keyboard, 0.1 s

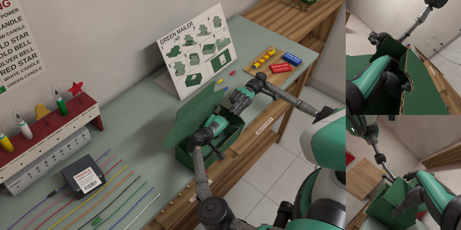R 247 1029 872, -59 50 -63, -23 -86 -46, 96, tips 15 -12 123, 24 106 124, 6 106 125, -10 41 66, -22 39 59. L 206 1112 861, 27 83 49, -60 54 -59, 28, tips 16 -20 122, 20 -64 128, 3 -62 129, -10 -40 66, -21 -39 60. Base. Camera 1142, 0 76 64, 100 0 0

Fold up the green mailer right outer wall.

R> a2 r1 s2 L> z7 index -1 2 0 middle 0 -1 0
